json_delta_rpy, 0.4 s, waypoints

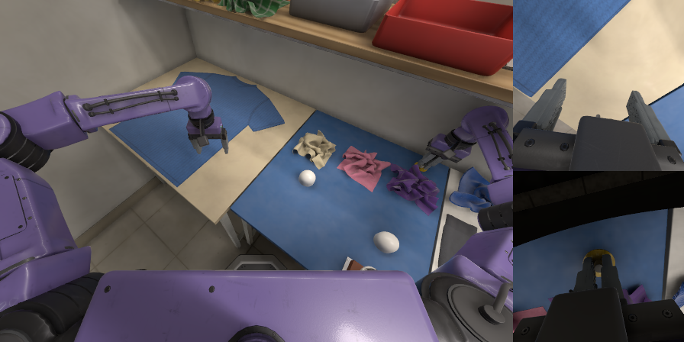R 503 -655 19, 0 0 -100, -63 -78 0, 12. L 507 153 105, 0 0 -100, 0 -100 0, 85. Base. Head 0 57. Camera 120 0 566, 54 0 -84, 0 -100 0

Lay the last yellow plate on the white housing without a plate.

{"right": {"position": {"x": -0.9, "y": 0.8, "z": 25.7}, "rotation": {"roll": 0.0, "pitch": -0.1, "yaw": 0.0}, "grip": 0.10}, "head": {"pan": 0.1, "tilt": 0.0}}
